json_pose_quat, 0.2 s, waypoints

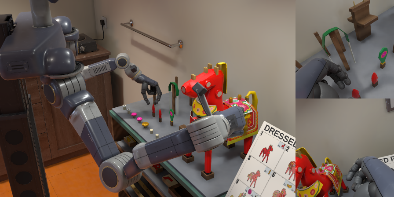R 503 -381 338, 3 86 -51, 99 4 13, 20, tips 17 23 106, 17 72 107, 6 44 74, -10 40 66, -21 39 60. L 449 268 87, 2 -32 -95, -100 -5 0, 24, tips 15 -28 124, 23 -66 125, 6 -67 125, -10 -40 66, -22 -39 59. Base. Camera 134 -1200 832, 18 88 -44, 98 -21 -4
{"right": {"position": [0.503, -0.381, 0.338], "rotation": [0.316, -0.577, -0.649, -0.382], "gripper": 0.020, "thumb": [0.017, 0.023, 0.106], "index": [0.017, 0.072, 0.107], "middle": [0.006, 0.044, 0.074], "ring": [-0.010, 0.040, 0.066], "little": [-0.021, 0.039, 0.060]}, "left": {"position": [0.449, 0.268, 0.087], "rotation": [0.113, 0.716, -0.679, 0.119], "gripper": 0.024, "thumb": [0.015, -0.028, 0.124], "index": [0.023, -0.066, 0.125], "middle": [0.006, -0.067, 0.125], "ring": [-0.010, -0.040, 0.066], "little": [-0.022, -0.039, 0.059]}, "base": [0.000, 0.000, 0.000]}

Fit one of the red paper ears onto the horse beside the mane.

{"right": {"index": [0.017, 0.072, 0.108], "middle": [0.006, 0.044, 0.073]}, "left": {"position": [0.449, 0.267, 0.083], "rotation": [0.114, 0.716, -0.678, 0.119], "little": [-0.021, -0.039, 0.060]}}
